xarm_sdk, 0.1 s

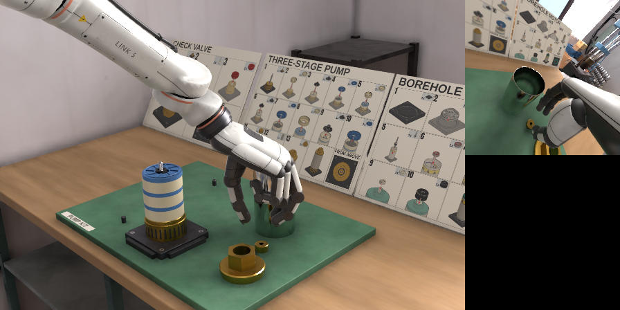R 659 -42 95, -1 1 -100, 71 -70 -1, 36, tips 21 37 177, 33 94 178, 8 95 178, -14 57 94, -30 55 85. Base. Camera -61 -712 594, 65 67 -36, 71 -71 -4
arm.set_servo_cartesian([658.6, -41.9, 94.6, -179.1, 0.0, 45.4])
arm.set_gripper_position(226)
arm.move_thumb(21.4, 37.1, 176.6)
arm.move_index(33.2, 94.5, 178.0)
arm.move_middle(8.5, 94.7, 177.8)
arm.move_ring(-14.4, 57.3, 93.6)
arm.move_little(-30.3, 55.0, 85.0)
base.move(0.0, 0.0, 0.0)

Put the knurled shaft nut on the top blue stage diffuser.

arm.set_servo_cartesian([657.6, -41.8, 76.7, -179.9, 0.0, 45.7])
arm.set_gripper_position(202)
arm.move_thumb(21.4, 39.1, 176.7)
arm.move_index(34.2, 94.5, 178.0)
arm.move_middle(9.4, 94.7, 177.8)
arm.move_ring(-14.4, 57.3, 94.6)
arm.move_little(-30.3, 56.0, 85.0)
base.move(0.1, 0.0, 0.0)
